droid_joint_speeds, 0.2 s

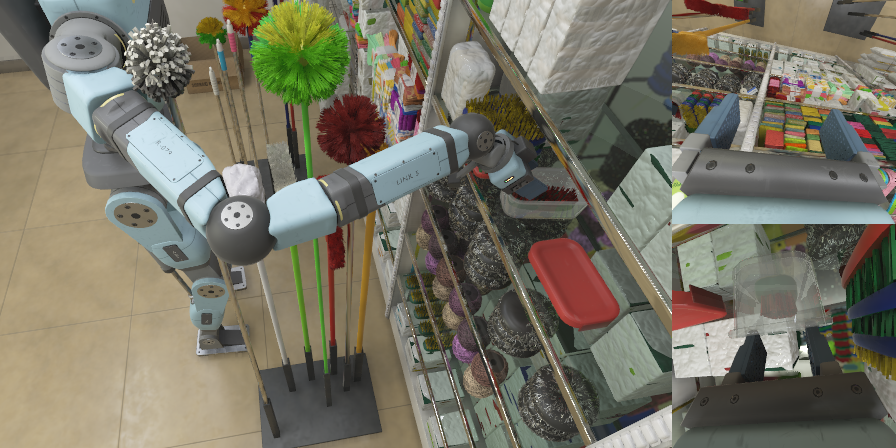R joints 76 56 -73 77 53 -49 37, 812 -526 1330, 77 -10 -63, 13 99 0, 47. L joints 124 4 -88 76 122 -101 77, 504 -86 1627, 0 0 -100, 0 100 0, 94. Torso joints 561. Camera 366 -1038 1973, 10 59 -80, 99 -17 0

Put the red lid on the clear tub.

[0.06, 0.08, 0.04, 0.15, 0.10, -0.20, -0.03, 0.50, 0.00, 0.00, 0.00, 0.00, 0.00, 0.00, 0.01, 0.00, 0.001]
